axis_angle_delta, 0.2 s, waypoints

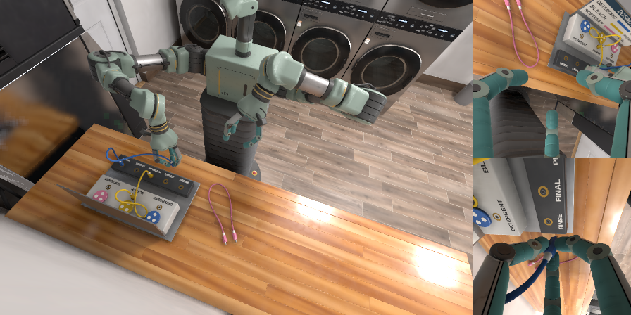R 509 -104 159, 22 21 -95, -80 60 -5, 10, tips 0 -13 146, 11 6 146, -11 7 146. L 423 109 318, 47 -27 -84, 67 -51 54, 66, tips 0 41 143, 36 -20 144, -35 -21 143. Base. Camera 832 208 866, -52 -11 -85, -32 94 8

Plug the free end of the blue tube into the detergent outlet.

right position: 7.4 1.6 0.3; rotation: -0.45 0.05 -0.89 7.9; gripper: 0.0; thumb: 0.0 1.9 -1.1; index: -2.3 -1.3 -1.6; middle: 2.4 -1.4 -1.7
left position: -0.2 3.3 0.0; rotation: -0.29 -0.22 0.93 5.9; gripper: 6.7; thumb: 0.0 0.0 0.0; index: 0.0 0.0 0.0; middle: 0.0 0.0 0.1
base: 0.0 0.0 0.0
